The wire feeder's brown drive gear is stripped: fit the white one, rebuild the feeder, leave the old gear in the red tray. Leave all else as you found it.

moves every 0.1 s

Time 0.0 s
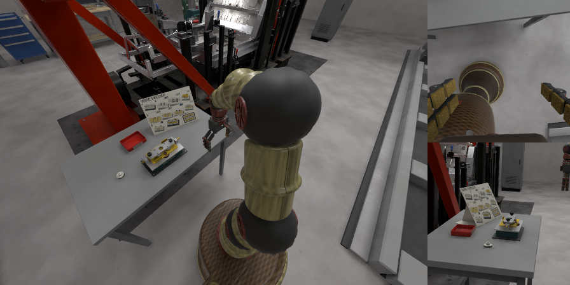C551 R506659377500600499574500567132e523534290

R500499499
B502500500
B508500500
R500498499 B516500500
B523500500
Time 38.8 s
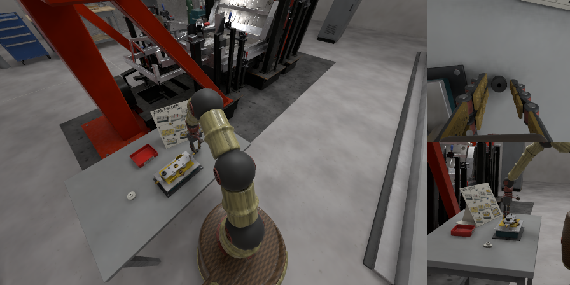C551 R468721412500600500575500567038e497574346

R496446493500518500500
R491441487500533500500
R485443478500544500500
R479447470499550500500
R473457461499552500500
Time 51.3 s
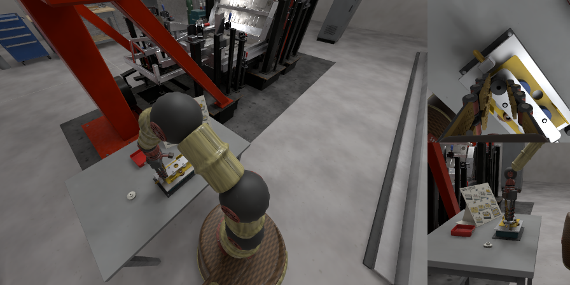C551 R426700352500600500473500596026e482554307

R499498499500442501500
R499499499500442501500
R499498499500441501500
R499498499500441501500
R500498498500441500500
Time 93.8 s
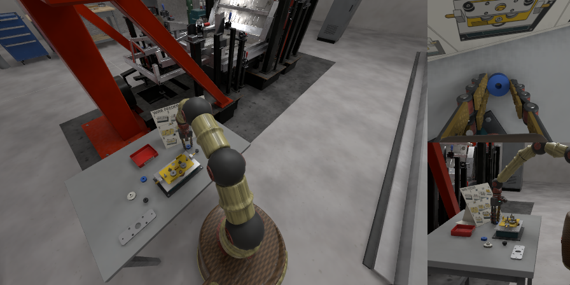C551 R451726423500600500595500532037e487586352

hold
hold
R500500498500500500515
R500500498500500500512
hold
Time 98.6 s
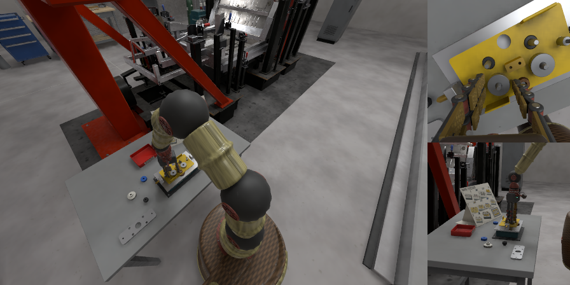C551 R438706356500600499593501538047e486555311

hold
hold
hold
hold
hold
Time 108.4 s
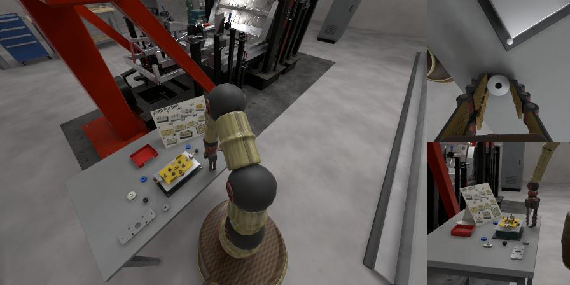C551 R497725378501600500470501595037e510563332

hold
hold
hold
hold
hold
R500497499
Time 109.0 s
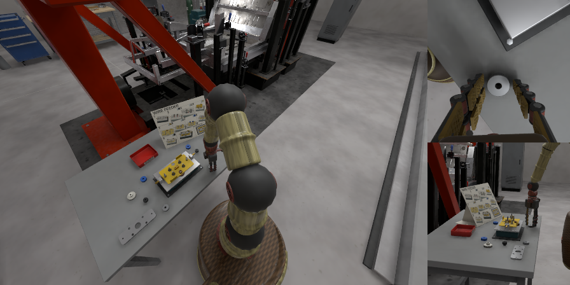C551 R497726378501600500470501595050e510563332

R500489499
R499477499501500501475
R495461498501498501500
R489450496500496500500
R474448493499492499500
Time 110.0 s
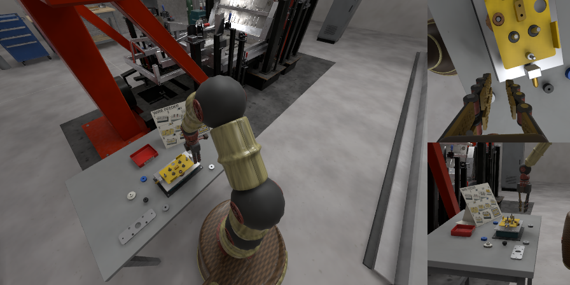C551 R469694373502600501446500584025e504548312

R437495486499485501500
R441501487499485501500
R451507490499488502500
R465512492500492502500
R482515495
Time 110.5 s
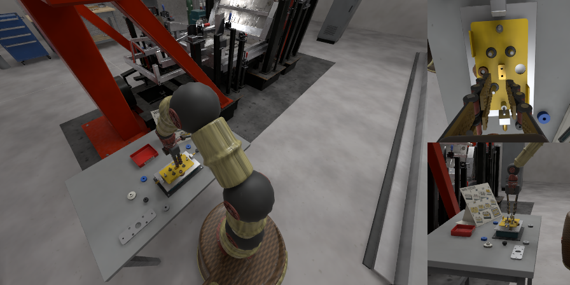C551 R443696367502600500429501570025e492552312

R495514498
R501509499
R502503500
hold
hold
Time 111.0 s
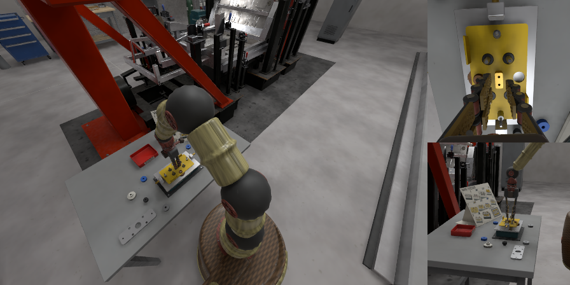C551 R441700367501600500428500570025e489554314

R500502500499500500500
R500506500
R500510500499500501500
R501510500
R502509499
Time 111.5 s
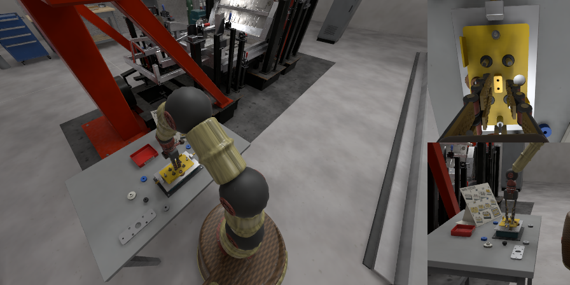C551 R441704367500600499428501570025e488556316

R502508499
R501506500
R500503500500500500484
hold
hold
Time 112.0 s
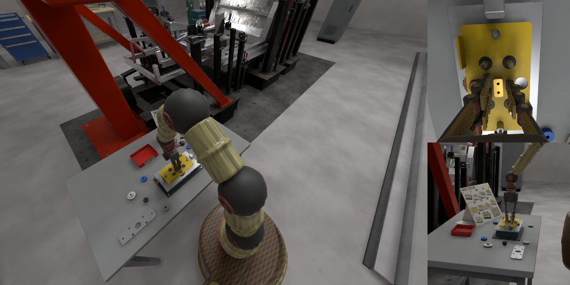C551 R441708367500600499428501570025e486558317

R502498500
hold
hold
hold
hold
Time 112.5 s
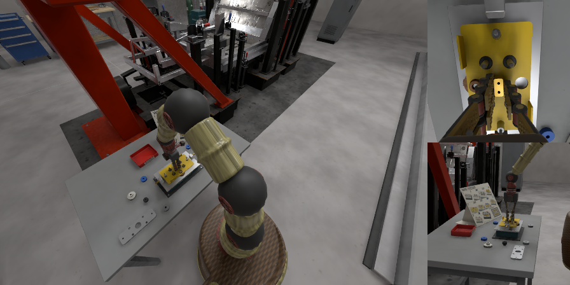C551 R441707367500600499428501570015e486558317

hold
hold
R501498500
R501491500
R501483500
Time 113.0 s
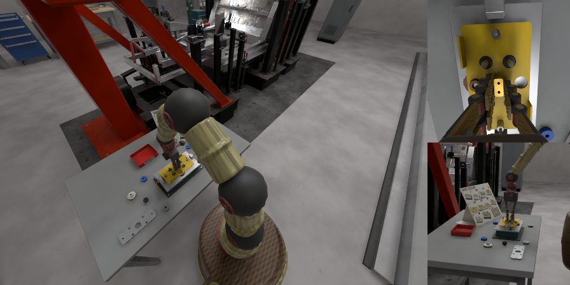C551 R441707367500600499428501570014e487557317

R501472500
R504466500
R512463507
R524466514
R539468524
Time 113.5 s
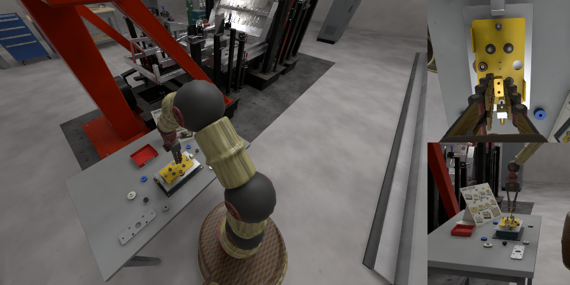C551 R447690371500600499428500570014e495550312

R549471531
R556479535
R558491535
R556510534
R550526531
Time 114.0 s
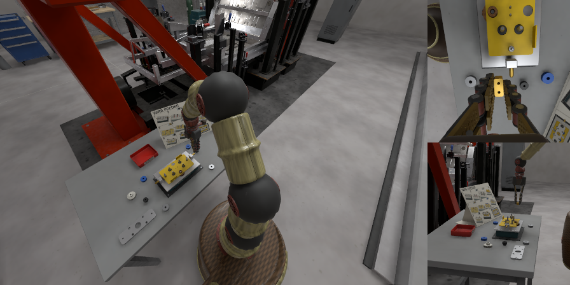C551 R474686388499600498428501570014e506547316

R540545524
R530556518
R520563511
R512562505
R506555501
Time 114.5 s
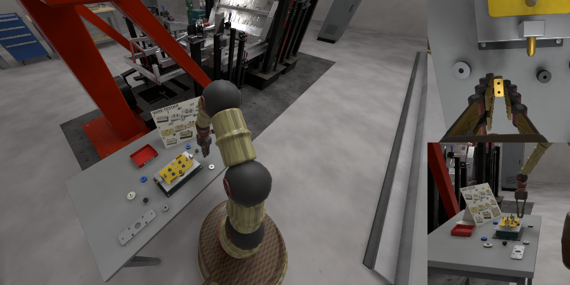C551 R486715395500600498428502570014e507561334

R502544499
R500530498
R500518498
R500508498
hold
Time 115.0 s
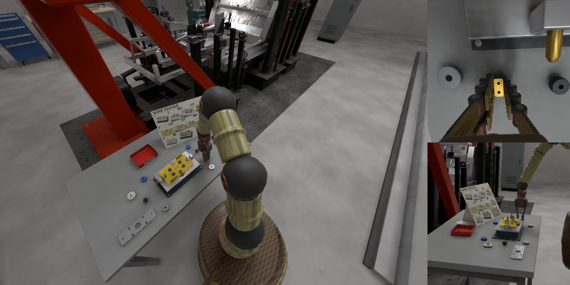C551 R486727395500600499428501570014e505570341

hold
R500501498500500500515
R500501498500500500511
hold
hold
hold
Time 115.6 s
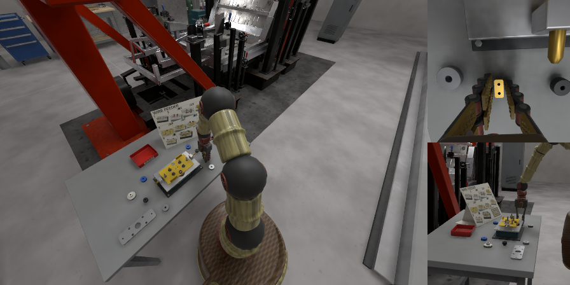C551 R486727395500600499428501570024e505570341

R500498499e496499504
R500493499
R500485499
R499471499501500500492
R499457498
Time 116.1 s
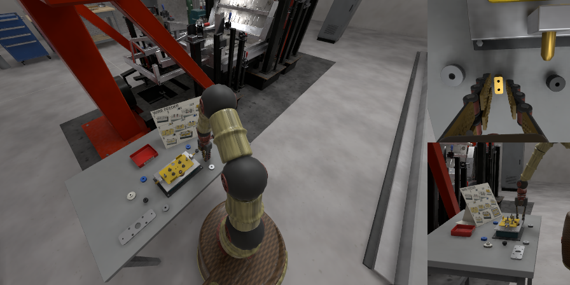C551 R486722395500600499428500570022e505566338

R496446495
R492441490
R484442483
R477447475
R470456467
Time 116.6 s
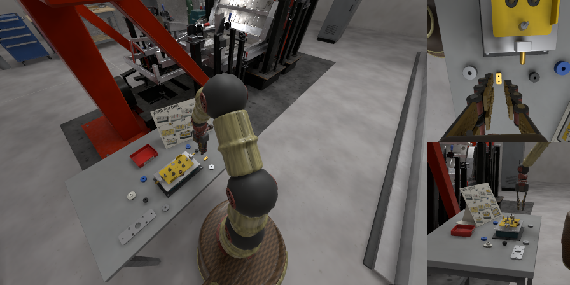C551 R480695389500600500428499570018e508550320

R464467461
R459479456
R457490454
R457499453
R457506453
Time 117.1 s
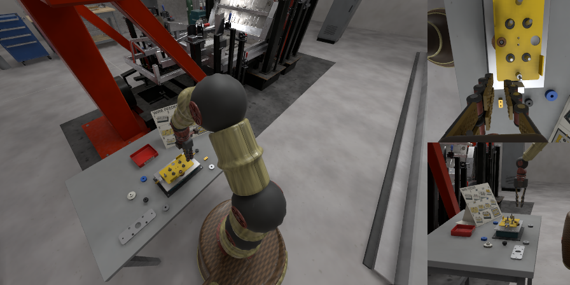C551 R460685368501600501428500570018e504544305

R459513454
R461517457
R467520463
R474521471
R484520481
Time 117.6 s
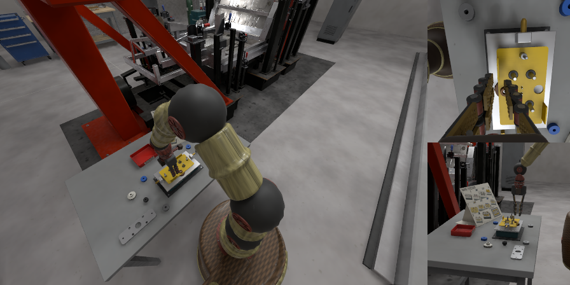C551 R442694349501600500428501570018e494547302

R493517491
R500513497
R502506500499500501500
hold
hold
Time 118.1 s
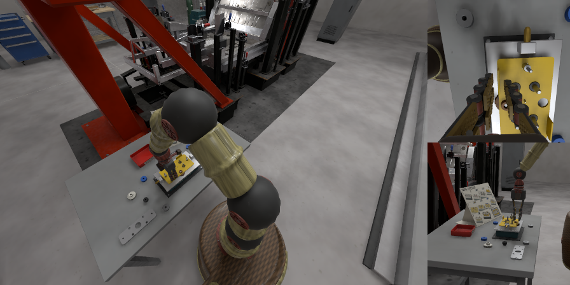C551 R440700346500600499428501570018e491549303

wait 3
R501498500
hold
hold
R502502500
R502506500
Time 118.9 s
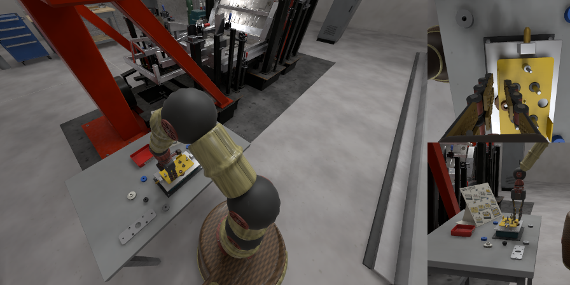C551 R440701346500600499428501570018e490549304

R502510500
R502511500
R502512500
R502510500
R501506500
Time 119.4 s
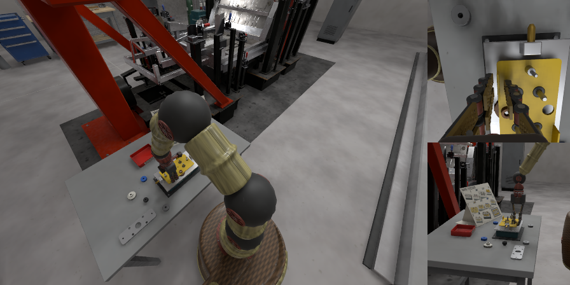C551 R440707347500600499428501570018e487552306

R502503499501500500482
hold
R501499499500500500500
hold
R501499501
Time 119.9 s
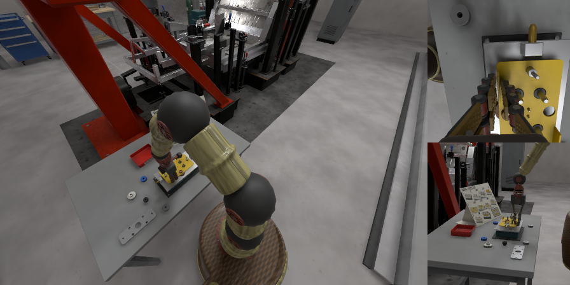C551 R440707346501600500428501570004e487553307

hold
hold
hold
hold
hold
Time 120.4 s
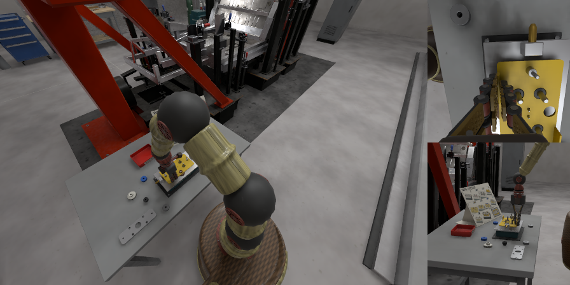C551 R440708347501600499428501570003e487553307

R502497500
R502493500
R501486500
R501478500
R502470501
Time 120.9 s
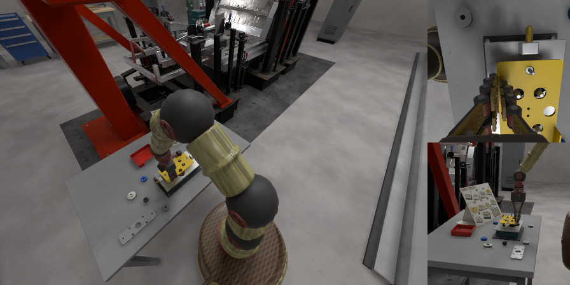C551 R440702346500600499428501570003e489551305

R506461504
R511453510
R522452522
R532457532
R540465540
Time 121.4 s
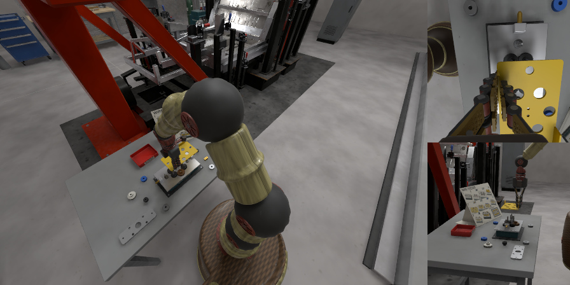C551 R450680357499600499428500570003e502542299

R543472543
R545479545
R545483545
R547490546
R547495547
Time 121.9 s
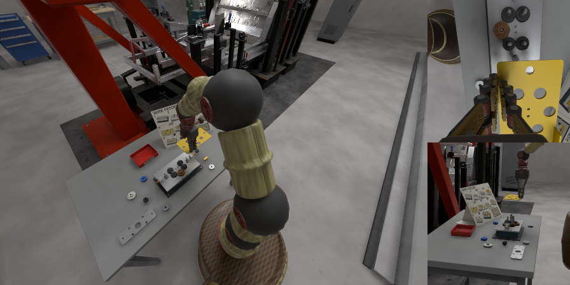C551 R471672379499600498428501570003e510541304

R547504546
R546510546
R544520543
R542528541
R537538535
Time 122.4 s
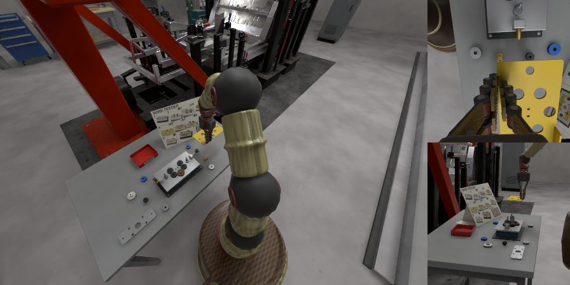C551 R493682401500600498428501570003e514547320

R532545530
R525553524
R519558518
R513559511
R509557507
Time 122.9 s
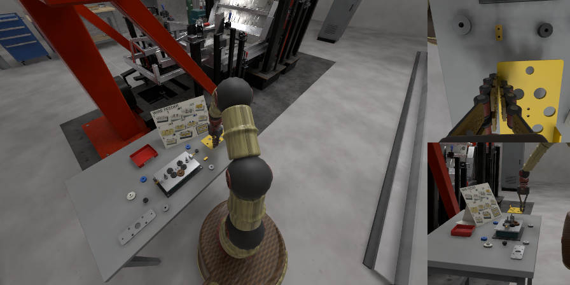C551 R503710411500600498428501570003e516563339

R505549502
R502539500
R500526498
R500516498
R500506499
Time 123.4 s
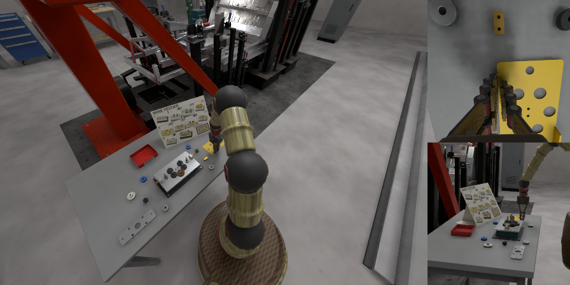C551 R504726412500600499428501570003e515573348

hold
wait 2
R499500498500500500514
R499500498500500500509
hold
R500500498
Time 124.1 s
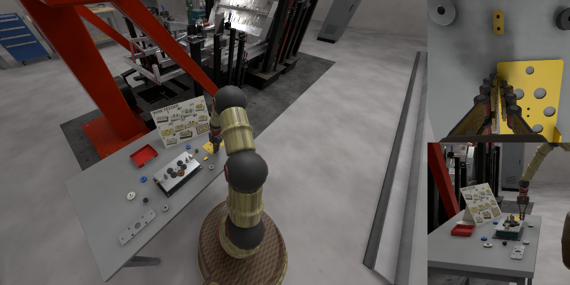C551 R504726412500600499428501570003e514574349

hold
hold
hold
hold
R500493499
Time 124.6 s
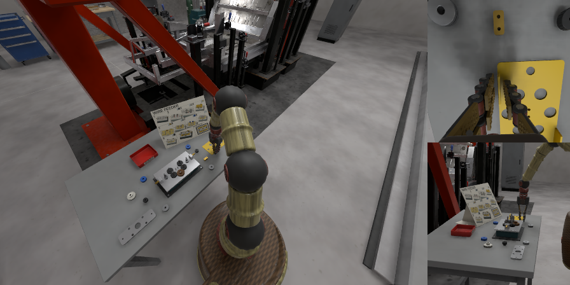C551 R504726412500600499428501570015e515574349

R500483499
R496469495500500500518
R489456489
R478452478
R467457468
